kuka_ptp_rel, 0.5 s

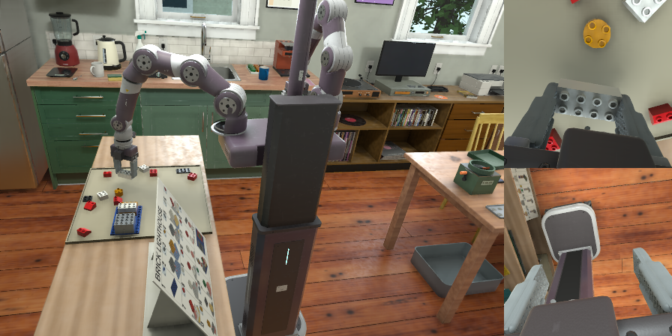R joints -4 -7 25 128 0 34 4, 304 -172 303, 0 0 -100, 0 -100 0, 94. L joints 67 54 17 90 1 18 79, 222 571 79, 1 1 -100, 55 83 1, 62. Torso joints 872. Base. Camera -1124 496 866, 82 -28 -50, -28 -96 8

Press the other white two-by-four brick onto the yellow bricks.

R: PTP_REL {A1 0.02, A2 0.03, A3 -0.05, A4 0.01, A5 0.00, A6 0.01, A7 -0.02}
L: PTP_REL {A1 14.36, A2 -6.53, A3 2.98, A4 7.37, A5 -0.72, A6 -3.84, A7 5.36}
L: GRIP(52.4)
